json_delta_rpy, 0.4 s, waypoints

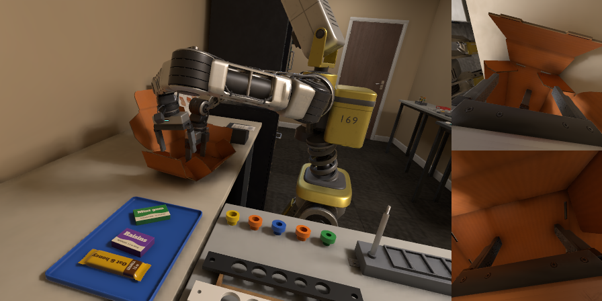R 439 28 875, 1 0 -100, -2 -100 0, 109. L 434 181 965, -18 -14 -97, 98 -3 -18, 110. Base. Camera 7 909 1277, 31 -89 -34, -93 -36 9

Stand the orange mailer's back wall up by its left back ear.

{"right": {"position": {"x": -1.2, "y": -3.2, "z": -17.2}, "rotation": {"roll": -1.4, "pitch": 0.6, "yaw": 0.2}, "grip": 1.00}, "left": {"position": {"x": -22.3, "y": 0.8, "z": -18.7}, "rotation": {"roll": 0.3, "pitch": -2.4, "yaw": 0.0}}}
